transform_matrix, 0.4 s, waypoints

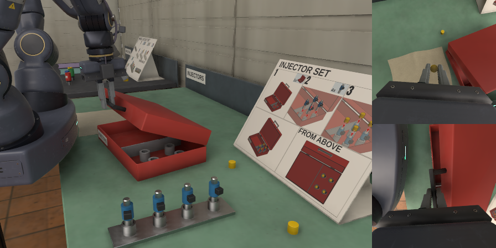R 281 -6 165, 4 1 -100, 93 37 4, 12. L 321 308 185, 50 -5 -87, -10 -100 0, 18. Base. Camera 364 -840 382, 15 93 -33, 99 -17 -1
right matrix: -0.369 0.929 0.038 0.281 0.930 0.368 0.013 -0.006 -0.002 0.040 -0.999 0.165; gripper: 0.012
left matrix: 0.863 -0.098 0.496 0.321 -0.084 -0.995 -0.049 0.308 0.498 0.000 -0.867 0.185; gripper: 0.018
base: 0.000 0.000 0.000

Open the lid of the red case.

right matrix: -0.368 0.925 0.094 0.348 0.930 0.366 0.034 0.021 -0.003 0.100 -0.995 0.243; gripper: 0.009
left matrix: 0.864 -0.096 0.494 0.321 -0.083 -0.995 -0.048 0.308 0.497 0.000 -0.868 0.185; gripper: 0.010
